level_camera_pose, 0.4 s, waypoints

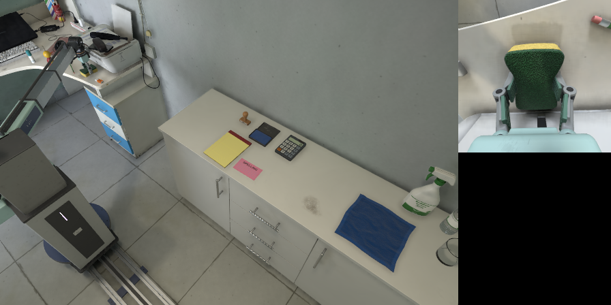R -1058 1262 1858, 0 100 0, -76 0 64, 55. Base. Camera 1648, -1 77 64, 100 1 0
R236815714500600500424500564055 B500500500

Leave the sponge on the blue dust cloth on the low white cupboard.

R240816709500600500424500564052
